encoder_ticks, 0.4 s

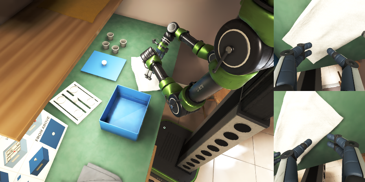R joints 26 -9 97 47 -94 76, 411 -271 63, 11 10 -99, -22 -97 -13, 40, tips 0 -29 146, 12 28 147, -12 28 146. L joints -41 6 82 38 -69 114, 383 -129 63, -2 -3 -100, -16 -99 3, 40, tips 0 29 146, 12 -28 147, -12 -28 147. Torso joints 760. Base. Camera 183 618 934, 21 -54 -81, -88 -47 9
2343,1949,3147,2583,974,2915,40,0,-29,146,12,28,147,-12,28,146,1584,2118,2980,2480,1267,3342,40,0,29,146,12,-28,147,-12,-28,147,760,0,0,2048

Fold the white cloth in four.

2305,1951,3151,2557,881,2800,40,0,-29,146,12,28,147,-12,28,146,1605,2141,2952,2440,1369,3504,40,0,29,146,12,-28,147,-12,-28,147,760,0,0,2048
